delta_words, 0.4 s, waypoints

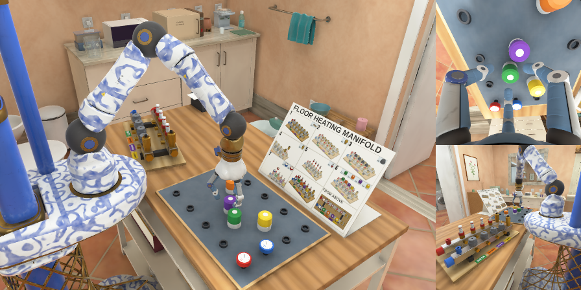R 44 696 833, -1 100 1, 100 1 -6, 58, tips 0 -37 146, 32 19 146, -32 19 147. Base. Camera 801, 1 52 85, 100 -1 0

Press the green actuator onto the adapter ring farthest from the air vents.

R right 19 down 19 near 22 cw 2 open 1t500500500i500500500m500500500 B500500500
